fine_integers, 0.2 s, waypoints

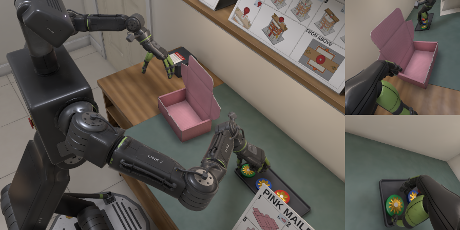R 552 -343 839, -1 1 -100, 79 -62 -1, 58, tips 15 11 125, 23 84 125, 6 85 125, -10 40 66, -21 39 59. L 457 177 954, -18 -17 -97, -69 72 0, 96, tips 15 11 123, 21 -104 124, 4 -105 126, -13 -106 122, -28 -104 103. Base. Camera -70 -857 1893, 35 60 -72, 86 -51 -1
55219,-34345,83888,-28162,-13727,21,5824,1508,1147,12468,2342,8442,12544,618,8501,12516,-1016,3992,6589,-2136,3897,5937,45748,17666,95368,10768,-26954,1354,9600,1531,1133,12299,2075,-10429,12433,397,-10457,12560,-1276,-10563,12186,-2792,-10351,10273,0,0,0

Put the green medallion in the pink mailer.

55116,-34327,83069,-28181,-13685,24,6371,1500,689,12465,2339,8587,12537,615,8638,12532,-1022,4007,6672,-2104,3900,6015,45759,17656,95362,10765,-26950,1361,9600,1527,1141,12296,2079,-10490,12413,400,-10461,12555,-1280,-10567,12182,-2808,-10435,10255,21,-2,1
